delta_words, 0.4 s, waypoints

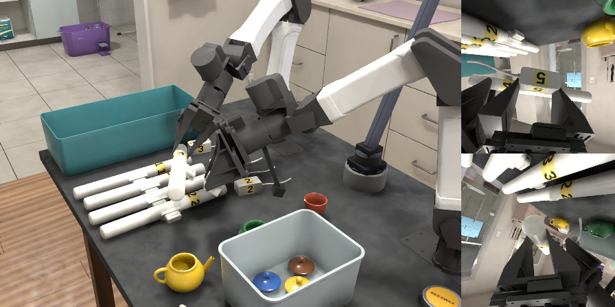R -108 505 911, -38 53 -76, 86 51 -7, 29. L -40 510 801, -90 41 -16, 5 -26 -96, 59. Camera 629, 0 49 87, 100 0 0

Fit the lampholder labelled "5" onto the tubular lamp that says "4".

R right 0 close 10 L left 20 up 8 away 3 ccw 1 tipleft 2 close 10
